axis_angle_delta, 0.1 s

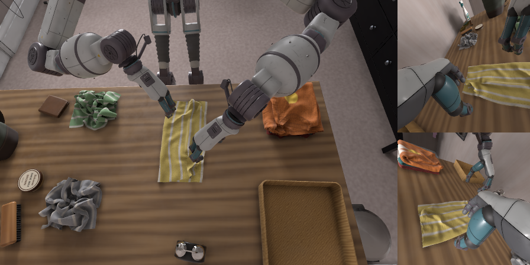R 551 9 922, -1 1 -100, 74 68 0, 75, tips 21 10 153, 30 106 155, 6 106 154. L 732 187 922, -2 0 -100, -57 82 1, 69, tips 21 -13 153, 30 -103 155, 6 -103 154. Base. Camera 1000 196 1641, -41 -6 -91, -1 100 -6

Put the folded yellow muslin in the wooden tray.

right position: 1.6 0.1 -1.3; rotation: 0.10 0.10 -0.99 3.7; gripper: 7.6; thumb: 0.0 -0.1 0.0; index: 0.0 0.1 0.0; middle: 0.0 0.1 0.0
left position: -1.4 -0.8 -1.4; rotation: -0.12 0.06 0.99 5.9; gripper: 7.6; thumb: 0.0 0.3 0.0; index: 0.0 -0.2 0.0; middle: 0.0 -0.3 0.0
base: 0.0 0.0 0.0
